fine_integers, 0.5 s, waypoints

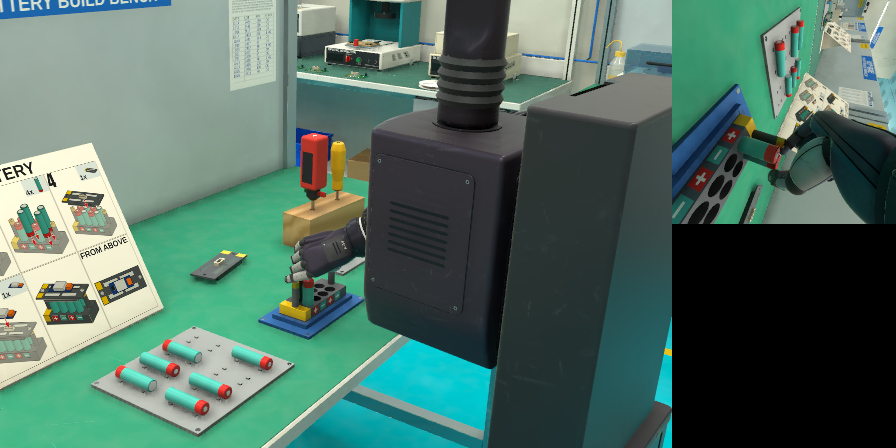R 440 -201 77, 79 -13 -60, 15 99 -2, 12, tips 11 23 104, 12 58 105, 5 38 53, -9 36 47, -19 35 43. Base. Camera -317 674 605, 58 -74 -35, -78 -62 3
44031,-20086,7712,1592,22085,-1026,1163,1112,2337,10399,1217,5770,10528,537,3750,5348,-876,3586,4716,-1864,3477,4303,0,0,0

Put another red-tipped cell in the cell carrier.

45063,-16313,9476,998,23741,-820,1633,1212,1937,10399,1222,6031,10525,537,3596,5866,-873,3460,5251,-1741,3270,4749,0,5,1
